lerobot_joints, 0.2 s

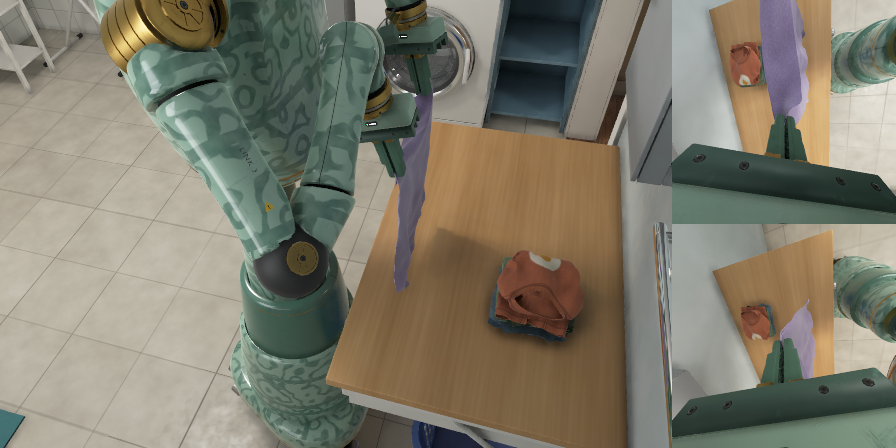R joints 38 30 -61 143 143 165 97, 283 -113 1195, 29 3 -95, -96 1 -29, 3. L joints 72 41 -92 143 87 -107 25, 286 105 1199, 27 -14 -95, -89 35 -30, 2. Torso joints 594. Base. Camera 413 -772 1790, -23 64 -73, 96 28 -6
{"right_j1.pos": 37.9, "right_j2.pos": 29.9, "right_j3.pos": -61.4, "right_j4.pos": 143.1, "right_j5.pos": 142.7, "right_j6.pos": 165.0, "right_j7.pos": 97.2, "right_grip.pos": 3, "left_j1.pos": 71.7, "left_j2.pos": 40.6, "left_j3.pos": -92.0, "left_j4.pos": 143.3, "left_j5.pos": 86.9, "left_j6.pos": -107.0, "left_j7.pos": 24.5, "left_grip.pos": 2, "t1.pos": 593.8, "forward.pos": 0.0, "left.pos": 0.0, "turn_left.pos": 0.0}

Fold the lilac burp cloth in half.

{"right_j1.pos": 37.9, "right_j2.pos": 30.0, "right_j3.pos": -61.4, "right_j4.pos": 143.1, "right_j5.pos": 142.7, "right_j6.pos": 165.0, "right_j7.pos": 97.2, "right_grip.pos": 5, "left_j1.pos": 71.7, "left_j2.pos": 40.5, "left_j3.pos": -92.0, "left_j4.pos": 143.3, "left_j5.pos": 86.9, "left_j6.pos": -107.1, "left_j7.pos": 24.6, "left_grip.pos": 2, "t1.pos": 593.8, "forward.pos": 0.0, "left.pos": 45.2, "turn_left.pos": 0.1}
